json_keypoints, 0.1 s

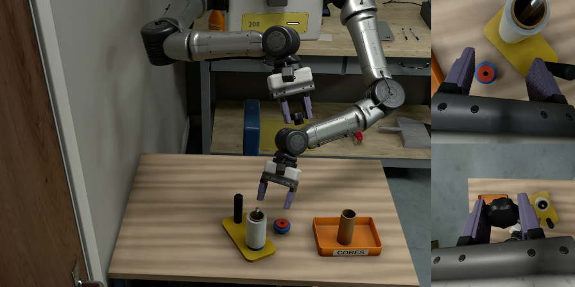R 654 -23 1334, 53 20 -82, 10 -98 -17, 38. L 557 -44 991, 53 -30 -80, -49 -87 0, 69. Base. Camera 1683 -249 2004, -81 3 -58, 4 100 -1
{"right": {"points": [590.2, -46.4, 1433.4, 650.8, 5.5, 1339.3, 656.9, -50.9, 1329.7]}, "left": {"points": [493.7, -8.3, 1086.4, 534.9, -83.0, 991.1, 578.6, -5.7, 990.8]}, "base": [0.0, 0.0, 0.000]}

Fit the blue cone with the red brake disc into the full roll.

{"right": {"points": [590.2, -46.3, 1433.5, 651.2, 2.6, 1338.9, 656.6, -47.9, 1330.3]}, "left": {"points": [472.5, 5.5, 1056.5, 520.6, -62.0, 959.0, 554.1, 20.3, 959.1]}, "base": [-0.1, 0.0, 0.000]}
